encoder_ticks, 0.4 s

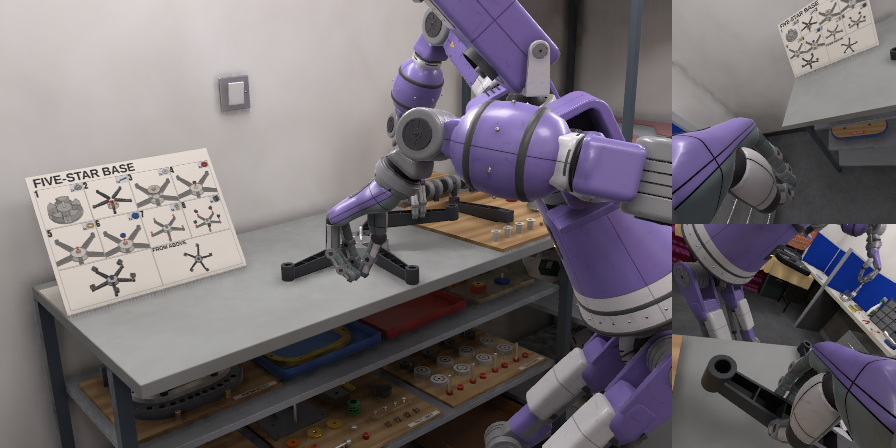R joints 1 143 -42 108 -164 -61 -158, 280 -408 91, -5 0 -100, -7 100 0, 22, tips 15 28 124, 24 65 125, 6 66 125, -10 43 56. L joints 92 107 -48 133 95 -61 19, 380 338 223, 0 0 -100, -97 24 0, 0, tips 14 -41 123, 22 -50 125, 4 -50 125, -13 -51 122. Torso joints 389. Base. Camera 320 1303 582, 9 -95 -29, -100 -8 -4
2056,3677,1565,3279,184,1359,251,22,15,28,124,24,65,125,6,66,125,-10,43,56,3096,3260,1503,3566,3126,1356,2266,0,14,-41,123,22,-50,125,4,-50,125,-13,-51,122,389,0,0,2048

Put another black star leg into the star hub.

1998,3711,1587,3305,188,1375,171,7,18,56,112,21,50,120,5,51,119,-10,43,56,3097,3261,1502,3565,3128,1357,2264,0,15,-44,123,21,-48,125,4,-49,124,-13,-51,122,388,0,0,2048
